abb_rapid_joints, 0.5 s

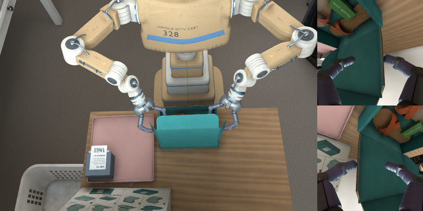R joints 106 40 -107 112 -41 -15 32, 507 -134 925, 52 44 -73, -60 80 5, 55, tips 0 -34 136, 0 37 137. L joints 99 40 -96 112 -50 -18 31, 505 129 924, 53 -43 -73, 59 81 -5, 55, tips 0 34 137, 0 -37 137. Torso joints 428. Base. Camera 978 15 2155, -42 -11 -90, -1 99 -11
T_ROB_R: MoveAbsJ [106.4,40.1,-107.2,111.8,-41.2,-15.4,32.1], vmax, fine, tool0;
T_ROB_R: g_MoveTo 54.9;
T_ROB_R: Set_thumb [0.0,-34.0,136.1];
T_ROB_R: Set_index [0.0,37.4,137.1];
T_ROB_L: MoveAbsJ [98.8,40.2,-95.7,111.7,-49.5,-18.3,31.3], vmax, fine, tool0;
T_ROB_L: g_MoveTo 54.7;
T_ROB_L: Set_thumb [0.0,33.9,136.6];
T_ROB_L: Set_index [0.0,-37.4,137.1];
Set_torso [427.7];
Set_base [0.0,0.0,0.0];

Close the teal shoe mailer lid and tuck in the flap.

T_ROB_R: MoveAbsJ [107.5,47.5,-113.2,96.0,-28.4,12.6,-34.4], vmax, fine, tool0;
T_ROB_R: g_MoveTo 57.7;
T_ROB_R: Set_thumb [0.0,-37.1,136.7];
T_ROB_R: Set_index [0.0,37.6,137.8];
T_ROB_L: MoveAbsJ [100.0,48.6,-100.4,96.1,-37.0,9.8,-37.3], vmax, fine, tool0;
T_ROB_L: g_MoveTo 57.6;
T_ROB_L: Set_thumb [0.0,36.5,136.6];
T_ROB_L: Set_index [0.0,-37.3,137.5];
Set_base [-0.1,0.0,0.0];
